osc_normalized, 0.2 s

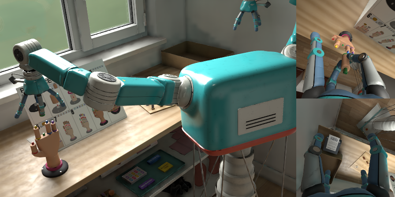R 437 -323 328, 0 0 -100, 0 100 0, 126, tips 0 -73 123, 72 0 123, 0 72 123, -72 0 123. L 145 720 260, 2 2 -100, 99 12 2, 13, tips 0 13 123, 80 0 120, 0 -14 123, -76 0 122. Base. Camera -935 692 797, 84 -28 -46, -35 -93 -7

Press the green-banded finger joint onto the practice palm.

[0.000, 0.000, 0.000, 0.000, 0.000, 0.000, -1.00, 0.000, 0.000, 0.000, 0.000, 0.000, 0.000, 0.000, 0.000, 0.000, 0.000, 0.000, 0.000, -0.023, 0.050, -0.141, -0.002, 0.011, 0.010, 1.00, 0.000, 0.000, 0.000, 0.000, 0.000, 0.000, 0.000, 0.000, 0.000, 0.000, 0.000, 0.000, 0.000, 0.000, 0.000]
